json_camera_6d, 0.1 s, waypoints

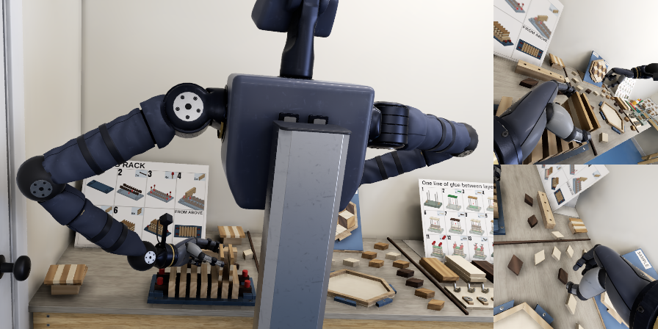R 202 209 1422, -9 97 22, -77 -21 61, 15, tips 15 26 124, 15 68 126, 6 43 74, -10 40 66, -21 39 59. L -76 250 1225, 94 32 14, 7 21 -97, 84, tips 15 2 124, 25 -96 126, 6 -97 125, -10 -43 56, -22 -42 50. Base. Camera 1491, 9 -97 -22
{"right": {"position": [0.202, 0.209, 1.422], "rotation": [-0.635, 0.115, -0.764, -0.767, -0.207, 0.607], "gripper": 0.015, "thumb": [0.015, 0.026, 0.124], "index": [0.015, 0.068, 0.126], "middle": [0.006, 0.043, 0.074], "ring": [-0.010, 0.040, 0.066], "little": [-0.021, 0.039, 0.059]}, "left": {"position": [-0.076, 0.250, 1.225], "rotation": [0.339, -0.924, -0.177, 0.074, 0.214, -0.974], "gripper": 0.084, "thumb": [0.015, 0.002, 0.124], "index": [0.025, -0.096, 0.126], "middle": [0.006, -0.097, 0.125], "ring": [-0.010, -0.043, 0.056], "little": [-0.022, -0.042, 0.050]}, "base": [0.000, 0.000, 0.000]}

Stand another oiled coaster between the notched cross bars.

{"right": {"position": [0.202, 0.209, 1.422], "rotation": [-0.631, 0.118, -0.767, -0.771, -0.203, 0.603], "gripper": 0.015, "thumb": [0.015, 0.026, 0.124], "index": [0.015, 0.068, 0.125], "middle": [0.006, 0.043, 0.074], "ring": [-0.010, 0.039, 0.065], "little": [-0.021, 0.039, 0.058]}, "left": {"position": [-0.076, 0.250, 1.225], "rotation": [0.353, -0.920, -0.169, 0.077, 0.209, -0.975], "gripper": 0.075, "thumb": [0.015, 0.000, 0.124], "index": [0.025, -0.095, 0.126], "middle": [0.006, -0.096, 0.125], "ring": [-0.010, -0.044, 0.055], "little": [-0.021, -0.041, 0.051]}, "base": [0.000, 0.000, 0.000]}
